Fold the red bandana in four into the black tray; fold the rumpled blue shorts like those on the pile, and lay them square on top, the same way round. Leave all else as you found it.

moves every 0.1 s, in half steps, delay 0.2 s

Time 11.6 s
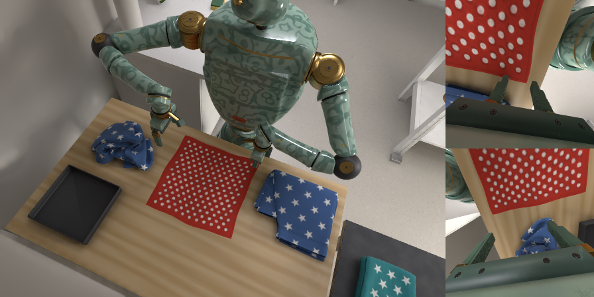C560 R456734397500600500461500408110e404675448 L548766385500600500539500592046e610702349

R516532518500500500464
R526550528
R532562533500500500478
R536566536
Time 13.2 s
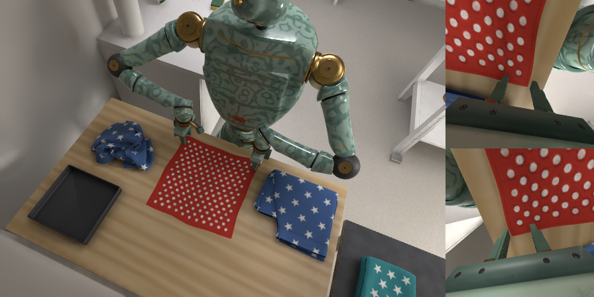C560 R472771414500600500461500408043e411697449 L548770385500600500539500592046e611704350

hold
R498506496 L498506493
R496512492 L494512488
R496512492 L496514489
R498510496 L498512496
R500510500 L500508500
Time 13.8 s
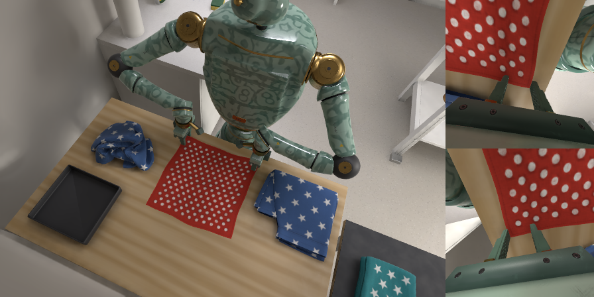C560 R471772413500600500461500408043e411698449 L547772383500600500539500592046e611705350

R502508501 L500506500
hold
L500502500500500500497
hold
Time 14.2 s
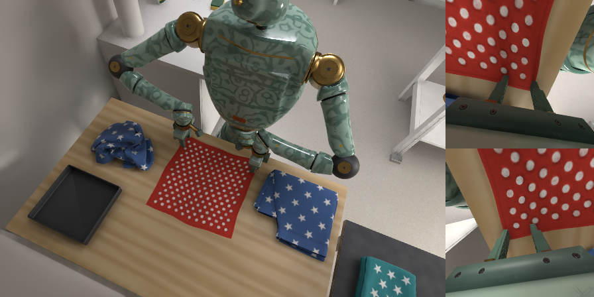C560 R471774413500600500461500408043e411699449 L547774383500600500539500592046e611705351

hold
hold
hold
R500502500500500500494 L502502501500500500495
R500504500500500500490 L502502501500500500490
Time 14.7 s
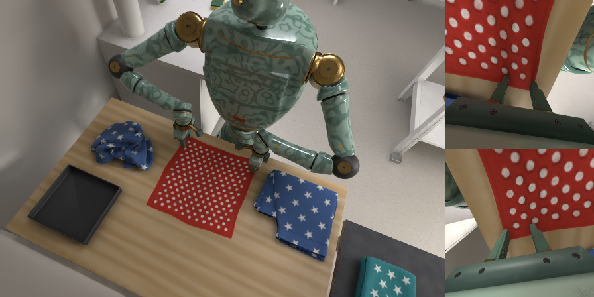C560 R471774413500600500461500408043e411699449 L547774383500600500539500592043e611705351

hold
R500504500500500500497 L502502501501500498497
hold
hold
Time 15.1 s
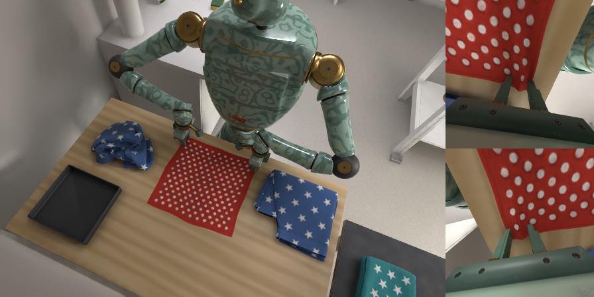C560 R471774413500600500461500408030e411699449 L547774383500600500539500592030e611705351

R500504500500500500493 L500502500500500500493
hold
hold
hold
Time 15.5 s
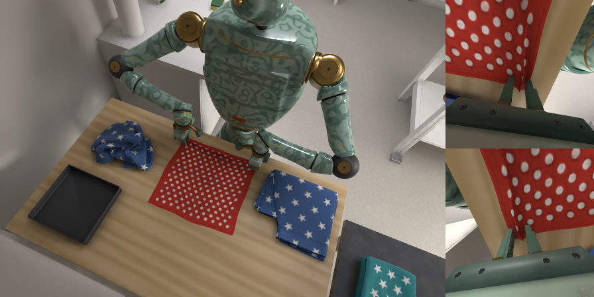C560 R471774413500600500461500408023e411699449 L547774383500600500539500592023e611705351

R499504502500500500493 L502502501500500500493
hold
hold
R499504502500500500493 L502502501501500498494
hold
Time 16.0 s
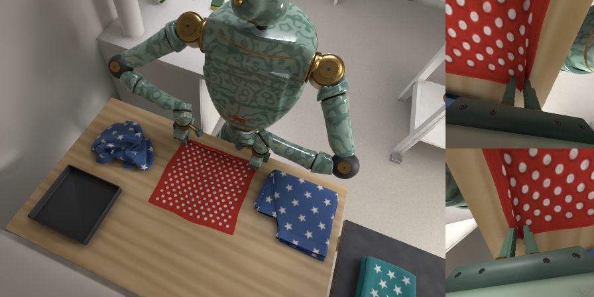C560 R471774413500600500461500408009e411699449 L547774383500600500539500592010e611705351

hold
R499504502502500501497 L500502500500500500496
hold
hold
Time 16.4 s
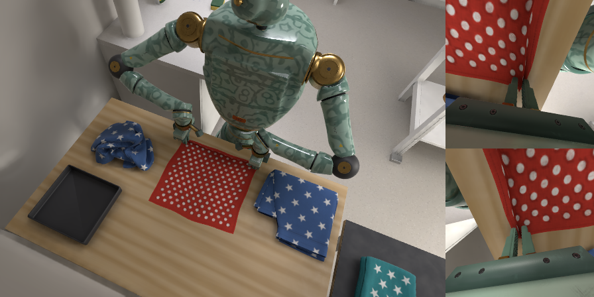C560 R471774413500600500462500408004e411699449 L547774383500600500539500592003e611705351

hold
R500504500500500500495 L500502500500500500495
hold
hold
hold
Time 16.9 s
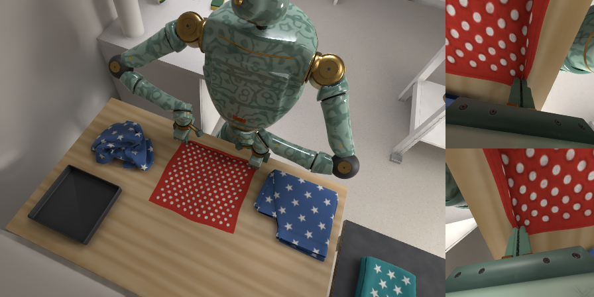C560 R471774413500600500462500408002e411699449 L547774383500600500539500592002e611705351

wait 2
R498490499 L500490497
R497476495501500498500 L498476493501500498500
R496460489504500498500e491472485 L496462486504500498500
R494452482 L494452485
R492450478504500498500 L492450478504498498500
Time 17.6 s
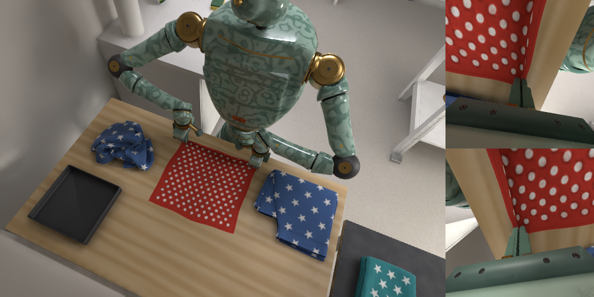C560 R470769412501600501462501408002e410696447 L546769381500600501539499592002e611702349

R490452474504500498500 L490452474504498498500
R488454470506500499500 L488456470505500497500
R487458464506500499500 L486460466
R485464460504500498500 L484464462504500498500
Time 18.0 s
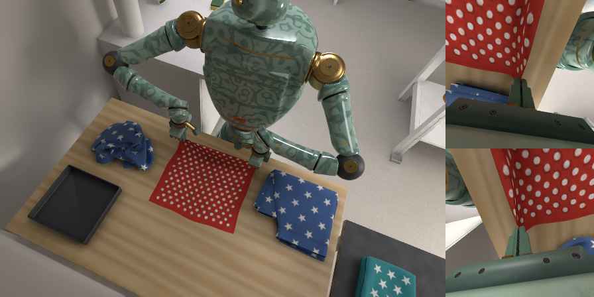C560 R468760407502600504462504408002e409689444 L545760377501600504538496592002e609694345

R482468458504500498500 L484466459506500499500
R482470455504500498500 L483472456504500498500
R482474455504500498500 L482476455504500498500
R480480454504500498500 L480480454504500498500
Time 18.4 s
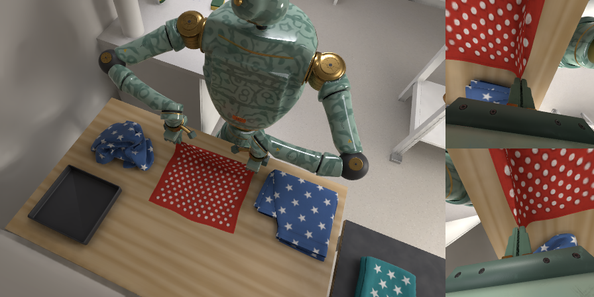C560 R465752398503600507462508408002e409684439 L541752368503600507538492592002e608688342

R480484451504500498500 L480484451504500498500
R480490448504500498500 L481490450504500498500
R478496450 L481496450504500498500
R478500450503500500500 L478500450
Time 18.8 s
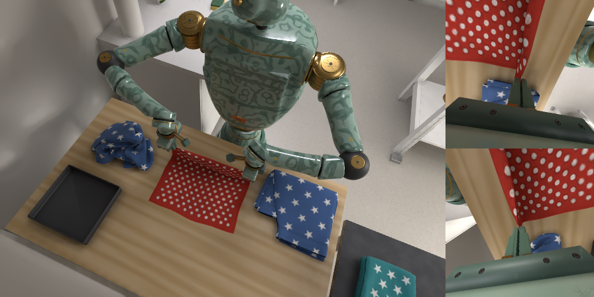C560 R460748386505599511462512408002e410682433 L536748356505599511538488592002e605685341

R480502451503500500500 L480502451503500500500e480508500
R480506451504500498500 L480508451504500498500
R480512451504500498500 L482512452504500498500
R482518452504500498500 L482518452503500500500
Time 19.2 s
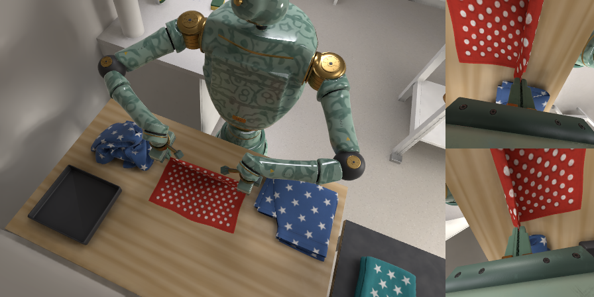C560 R455749375506599514462516409002e413682427 L532749345506599515538484591002e600685340

R482524455503500500500 L482524455503500500500
R482528458503500500500 L484528459504500498500
R484532459503500500500 L484532462504500498500
R487538464504500498500 L486538466
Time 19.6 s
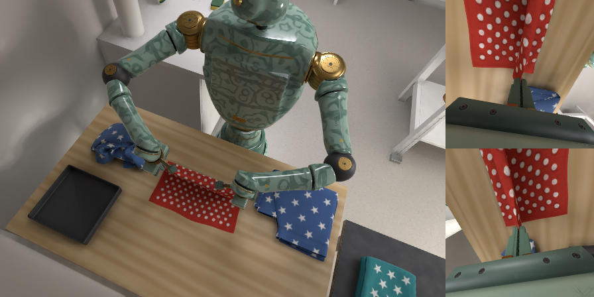C560 R451754365507598518462519409002e418685420 L528754335507598518538480590002e594688341

R488542470504500498500 L488544470501500498500
R490542477503500500500 L492542478504500498500
R494538485 L494538485
R497530490500500500500 L496530489501500498500
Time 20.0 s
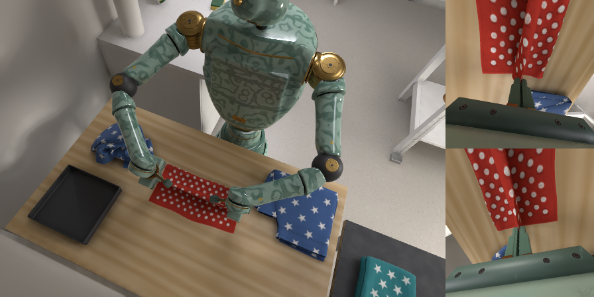C560 R449763358509597521463523410002e425690413 L525763328509597521538477590002e586693343

R497520495 L499520494
R500510497 L501510498
R500502500500500500500
hold
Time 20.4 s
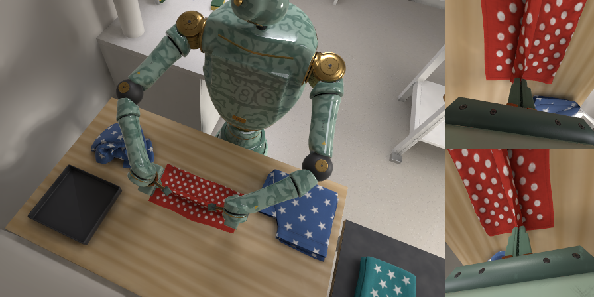C560 R448768356509597522463523410002e428693412 L525767327510597522538476589002e583696344

hold
hold
R500500503503500500500
R500500500 L500500500
R500504497500500500500 L498504499
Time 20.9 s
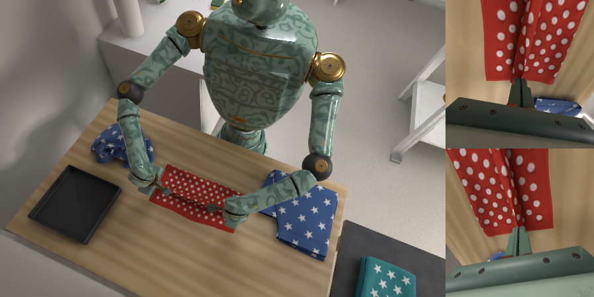C560 R448768356509597523463525410002e428693412 L525768327509597522538476590002e583696344

R498510496 L497510495
R496514492 L496512492
R496512489 L497510490
L498506493
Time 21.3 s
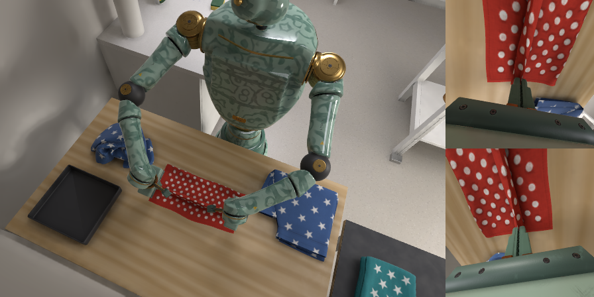C560 R447770355510597522463524410002e430694410 L524769326510597522538476589002e581696345

hold
hold
hold
R500500500
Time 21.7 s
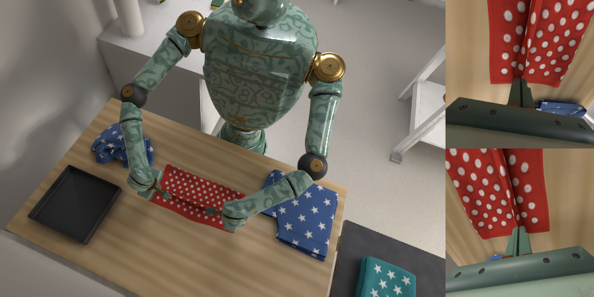C560 R447771354509597522463524410002e430695410 L524770325509597522538476590002e580697345

R500500500500500500518 L502498501500500500518
hold
R502498501 L500500500
hold
R500498500500500500516 L500500500500500500516
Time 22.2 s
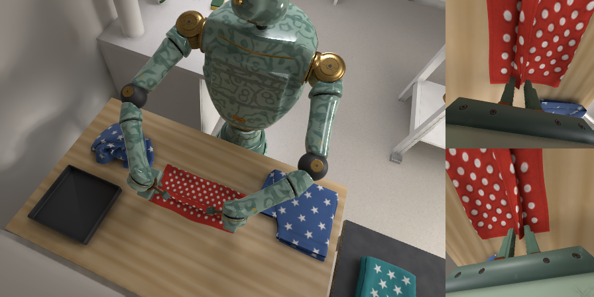C560 R447771354509597522463524410020e431695410 L524770325509597522538476590020e580697345

R497498495499500502500 L498498496499500502500
R494496488496500502504 L494496488496500502504
R490492477489500504500 L490492477492500504500
R488490467485500506504 L485490468485500506504
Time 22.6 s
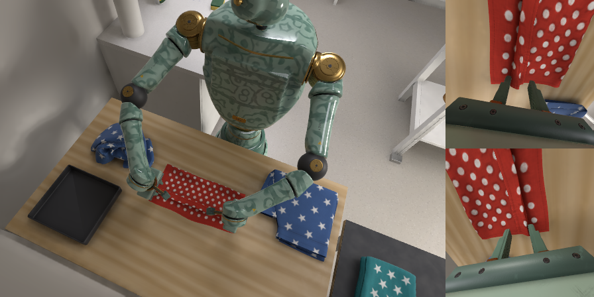C560 R447770353509597522463523410040e431694409 L523770324509597521538477590040e580697345

R486486463481500508500 L483486464481500508500
R486482463480500509506 L486482463480500509506
R483468474481500508500 L494468469480500509500
R484454485482500506500 L500454480481500508500
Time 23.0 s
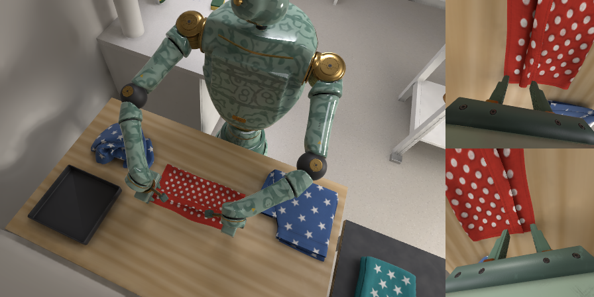C560 R444768346504599510462511408050e430693409 L520768317504599510538489592050e580695344

R487438500485500506500 L510440490486500504500
R489432514489500504500 L518432499490500503500
R488440521 L522440507
R490456523 L523454510499500502500
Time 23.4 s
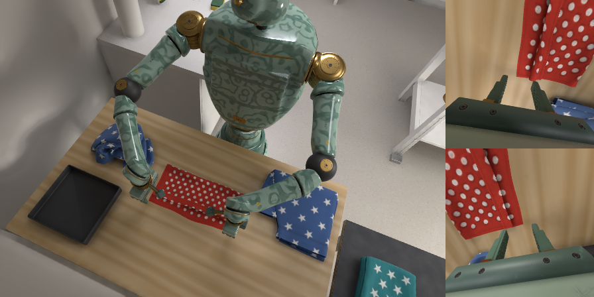C560 R440755344498600497462497408050e423687415 L522755313499600497539503592050e589689341

R494476513 L515476507
hold
hold
hold
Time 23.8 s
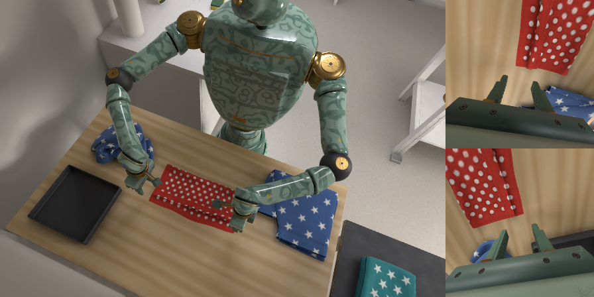C560 R439749347499600497462496408050e419684418 L525749314498600496539504592050e594686340

R509502517 L504502518
R520506536 L506506538501500498500
R528512552501500498500 L511514557
R534518563503500500497 L514518567503500500497
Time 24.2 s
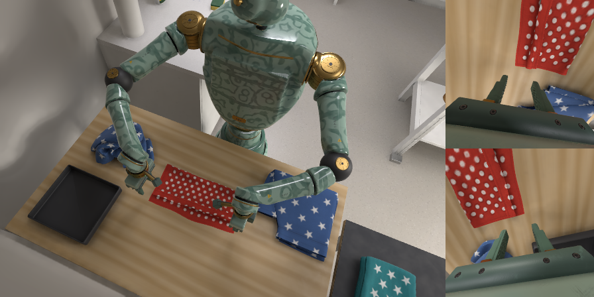C560 R440750349499600497462496408050e418685420 L525750316498600497539504592050e595687340

R536524567503500500500 L515522571503500500497
R538526565 L515524571
R536532564504500498500 L514530570503500500500
R536536561 L512536568504500498500
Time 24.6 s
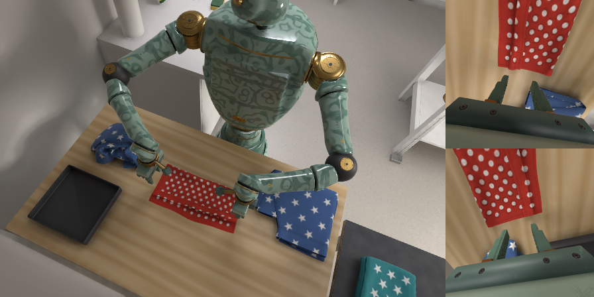C560 R448755364499600498462497408047e414687428 L528755332499600498539502592047e600690342

R532544556504500498500 L512544563
R529550551501500498497e499520517 L509548556503500500497
R521552537501500498500 L508552542
R514550524 L506550528500500500500
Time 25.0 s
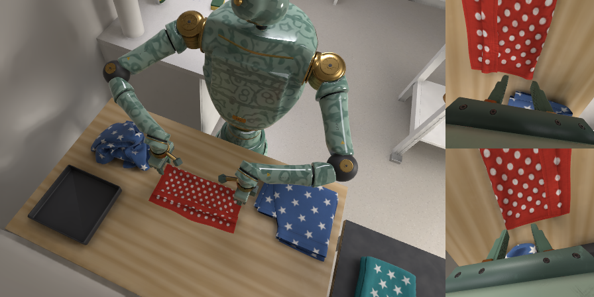C560 R455763375500600500462500408047e413691432 L530763345500600500539500592044e602695344

R507542511 L503542515
R502530504 L501528506
L500512500
R500504500
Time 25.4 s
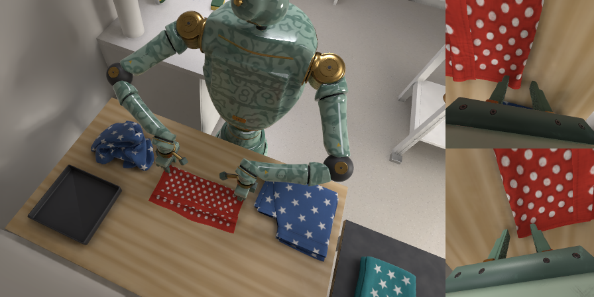C560 R457773380500600500462500408044e415696433 L531773350500600500539500592044e602701346

R500502500
L500502500
hold
R500500500500500500493 L501502498500500500493
R500502497 L500502497
